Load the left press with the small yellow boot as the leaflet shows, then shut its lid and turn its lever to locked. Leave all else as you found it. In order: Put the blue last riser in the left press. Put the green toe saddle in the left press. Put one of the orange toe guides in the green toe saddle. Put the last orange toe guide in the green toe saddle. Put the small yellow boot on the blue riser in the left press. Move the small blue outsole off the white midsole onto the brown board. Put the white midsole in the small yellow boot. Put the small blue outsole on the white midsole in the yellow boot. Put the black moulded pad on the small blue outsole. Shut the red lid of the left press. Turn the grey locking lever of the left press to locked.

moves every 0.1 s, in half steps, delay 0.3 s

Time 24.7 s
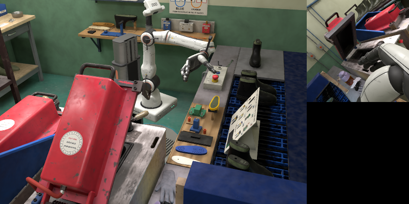C531 R562697653520522405402502480136t521485675i530648677m506649678r482650673l460647646e487681764

hold
Ri499500500m500498500
Ri497500500m500473498r500485502l500497502
Ri494500500m501437479r501441491l502469509
Ri493500499m502422446r502416458l509424494
Rm503443439r503428424l511413455
Rm502476456r501466433l506444432
R497498500r501494464l502483451
Rm500498491l501501481
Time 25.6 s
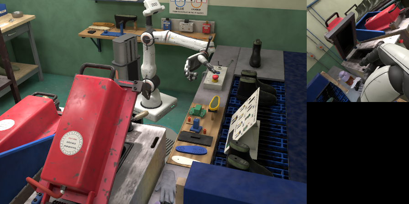C531 R562697653520522405402502480104t521484675i523646677m507574641r484574648l466590651e487681764

Rm500500493r501500497l501502494
R500496500
R500484500l500501496e500484500
R498470499e500468500
R497456500e500458500
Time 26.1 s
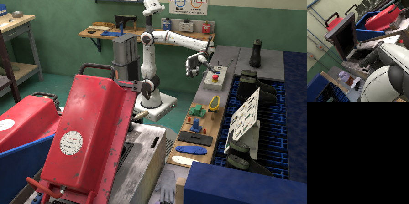C531 R561697653520522405402502480097t521484675i522643678m509561607r486557594l470555588e487681764

R497448500r500501500e500458500
R499448502e500458500
R498456499e500460500
R498460499e500460500
R498458499e500458500
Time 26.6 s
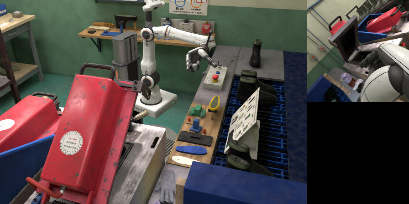C531 R561686653520522405402502480097t521484675i522643678m509562606r486557593l469555585e487673764

R499460502e500458500
R499458502e500458500
R499458502e500458500
R498460499e500458500
R498468499e500458500
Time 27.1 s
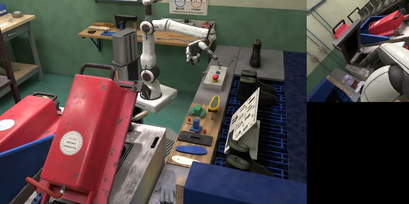C531 R562675653520522405402502480097t521484675i522643678m509562606r486557594l469555585e487661764

R498478499e500468500
hold
hold
hold
hold
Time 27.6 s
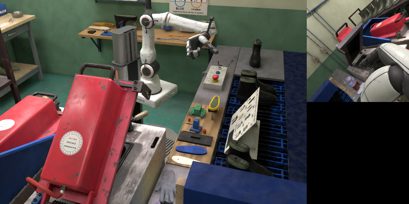C531 R562667653520522405402502480097t521484675i522643678m509562606r486557594l469555585e487651764

hold
B499497500
B497489500
B493476500
B489462500
B486452499
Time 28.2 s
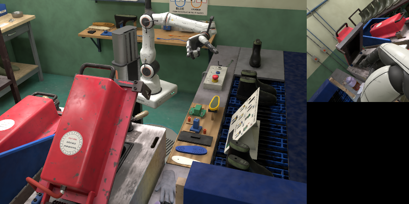C531 R561667652520522404402502480097t521484675i522643678m509562606r486557594l469555585e487651764

B484445499
B483443499
B483443500
R499500502 B484446500
B487454499
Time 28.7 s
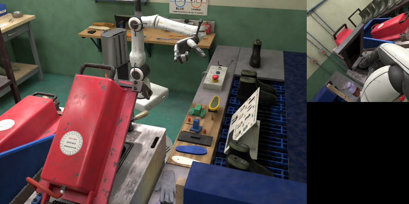C531 R543667639519522404402502481097t521484675i522643678m509562606r486557594l469555585e469651750

B490465499
B494477500
B497490500
hold
hold
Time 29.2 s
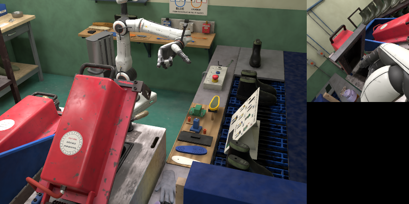C531 R520667622520522405402502480097t521484675i522643678m509562606r486557594l469555585e447651734

hold
hold
R500502500502500501500t500503501i499499500
R503508503506498502500t500508501i499494500
R508516507512498508500t500511501i500491500
R511522509516496512500t500512501i500493499
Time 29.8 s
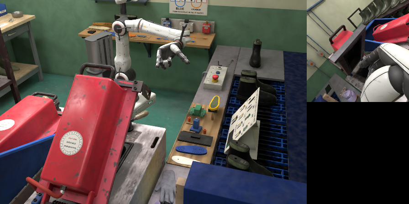C531 R519667621519522404402502481097t521484675i522643678m509562606r486557594l470555585e445651733

R518532510522494514500t499512500
R521540513527492518500t500512500i500495499
R527546515528492522500t500511500i500491500
R528552517528490522500t500511500i500490500
R530556521528490522500t500511500i500490500
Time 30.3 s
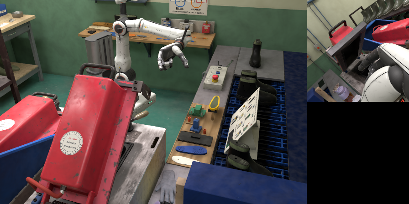C531 R522673623520535409403497478076t521499677i521631679m509562606r486557594l469555585e446651732

R531560522527490524500t500510500i500490500
R536568523526490525500t500501500i500498500
R539576526525490527500t501512499i501487499m500500497r500500498l501500497
R542582528522488527500t500502500i500497500m501500500r500500501l501500499
R546584529519488527500t500503500m500500501r500500501
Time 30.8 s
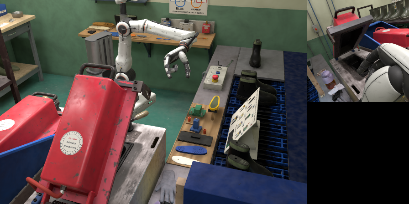C531 R530690629516562423407483467051t521517677i521617678m509562605r486557594l470555585e452651730

R549588532519488527500l500500501
R549586532519488524500
R545584534523486523500
R539576531527486521500
R533570529531488519500
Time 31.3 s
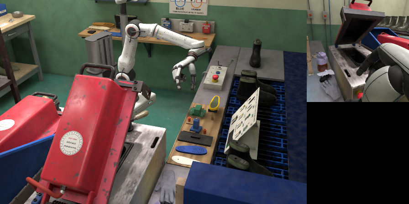C531 R540711637505577436416468455044t522521677i522611678m509562605r486557594l470555584e467654726

R529568525532488518500
R526564522532488518500
R521560521532488515500
R518558521534488513500
R515554519535490512500
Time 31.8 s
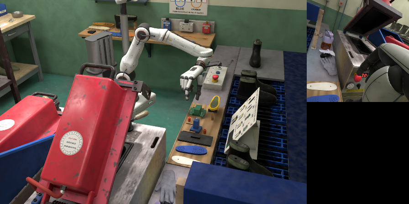C531 R551736648491590458431464437044t522521677i522612678m509562606r486557594l470555585e480659723

R515552516536490510500
R515550516535488509500
R514548517533488508500
R511544515533488505500
R509534511529490504500
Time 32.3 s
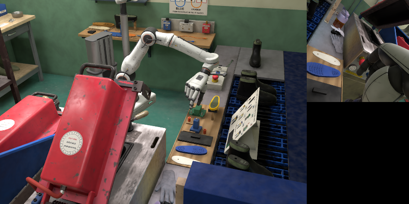C531 R556752655480597487443477421044t522521677i522612678m509562606r486557594l470555585e490664720

R508524507521492503500
R506516505516494500500
R500510503508498499500
R499504502
R497500500501500498500
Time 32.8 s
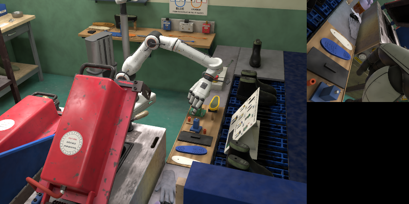C531 R560764660473596511452496412044t522521677i522612678m509562606r486557594l470555585e495669716

hold
hold
hold
hold
hold
